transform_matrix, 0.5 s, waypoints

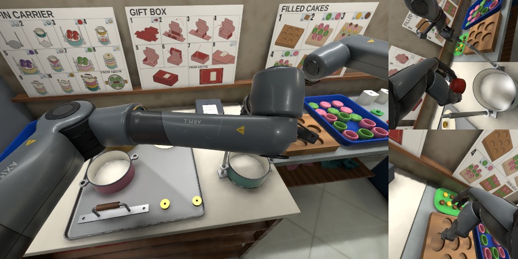R 624 -418 150, 0 0 -100, 94 -35 0, 76, tips 17 0 124, 28 93 125, 6 93 124, -13 40 67. L 456 -199 192, 22 20 -95, -80 60 -6, 22, tips 17 -20 124, 26 -73 125, 6 -44 68, -13 -41 61. Base. Head -7 43. Camera 132 -10 511, 72 -9 -69, -12 -99 0
right matrix: 0.352 0.936 -0.002 0.624 0.936 -0.352 -0.004 -0.418 -0.005 -0.001 -1.000 0.150; gripper: 0.076; thumb: 0.017 0.000 0.124; index: 0.028 0.093 0.125; middle: 0.006 0.093 0.124; ring: -0.013 0.040 0.067
left matrix: -0.558 -0.800 0.223 0.456 -0.776 0.598 0.201 -0.199 -0.294 -0.061 -0.954 0.192; gripper: 0.022; thumb: 0.017 -0.020 0.124; index: 0.026 -0.073 0.125; middle: 0.006 -0.044 0.068; ring: -0.013 -0.041 0.061
base: 0.000 0.000 0.000
head: -0.122 0.758

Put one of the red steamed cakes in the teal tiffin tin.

right matrix: 0.352 0.936 -0.003 0.624 0.936 -0.352 -0.004 -0.418 -0.005 -0.001 -1.000 0.150; thumb: 0.016 0.001 0.124; middle: 0.006 0.093 0.125
left matrix: -0.560 -0.798 0.223 0.456 -0.776 0.599 0.197 -0.199 -0.291 -0.063 -0.955 0.087; gripper: 0.007; thumb: 0.018 -0.024 0.123; index: 0.026 -0.068 0.124
